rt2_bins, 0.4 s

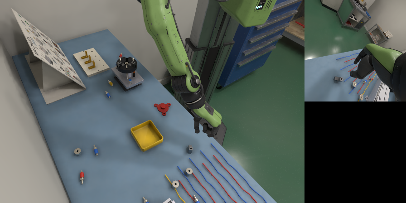R 429 -355 136, 14 -9 -99, 64 77 2, 16, tips 15 25 124, 15 68 126, 6 44 74, -10 40 66. Base. Camera 724 -699 758, -59 26 -76, 34 94 6

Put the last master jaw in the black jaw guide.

0 127 111 122 117 119 153 213 128 128 128 128 128 128 128 128 128 128 128 128 128 128 128
